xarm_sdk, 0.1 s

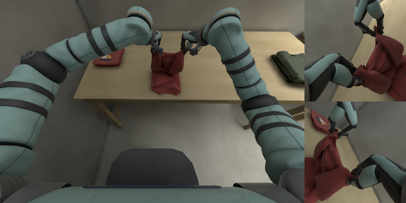R 610 -150 192, 25 0 -97, 86 45 23, 1, tips 13 29 105, 18 43 106, 4 42 105. L 614 -16 191, 25 0 -97, -86 46 -22, 0, tips 12 -31 104, 18 -41 105, 4 -41 104. Base. Head 0 50. Camera 163 0 496, 49 0 -87, 0 -100 0
right.set_servo_cartesian([610.1, -149.8, 191.5, 166.8, 6.5, 115.9])
right.set_gripper_position(7)
right.move_thumb(12.9, 29.0, 105.1)
right.move_index(17.9, 42.5, 105.6)
right.move_middle(4.0, 41.9, 105.1)
left.set_servo_cartesian([613.9, -15.7, 191.2, -167.3, 6.6, -116.9])
left.set_gripper_position(0)
left.move_thumb(12.1, -30.7, 104.4)
left.move_index(17.8, -41.4, 105.3)
left.move_middle(4.3, -40.7, 104.5)
base.move(0.0, 0.0, 0.0)
head.move(0.0, 50.1)

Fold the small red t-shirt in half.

right.set_servo_cartesian([632.0, -151.1, 203.5, 165.0, 7.3, 115.7])
right.set_gripper_position(0)
right.move_thumb(17.8, 66.4, 84.3)
right.move_index(14.9, 18.6, 92.0)
right.move_middle(4.3, 30.5, 98.4)
left.set_servo_cartesian([635.8, -15.5, 203.0, -165.3, 7.1, -116.6])
left.move_thumb(17.5, -65.4, 83.9)
left.move_index(14.8, -17.7, 91.0)
left.move_middle(4.0, -30.1, 98.6)
